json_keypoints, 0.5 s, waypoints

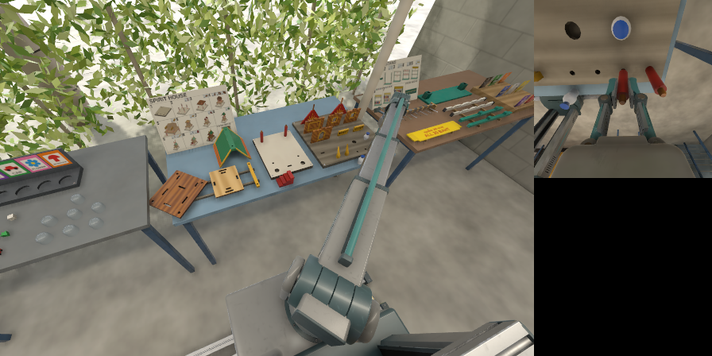R 636 -734 65, 0 0 -100, 0 -100 0, 16. Base. Camera 26 144 832, 58 -21 -79, -34 -94 0
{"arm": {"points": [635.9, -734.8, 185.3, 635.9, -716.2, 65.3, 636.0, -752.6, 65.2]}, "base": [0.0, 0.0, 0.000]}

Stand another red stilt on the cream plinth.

{"arm": {"points": [643.8, -683.9, 265.3, 643.7, -674.0, 145.3, 643.7, -694.0, 145.3]}}
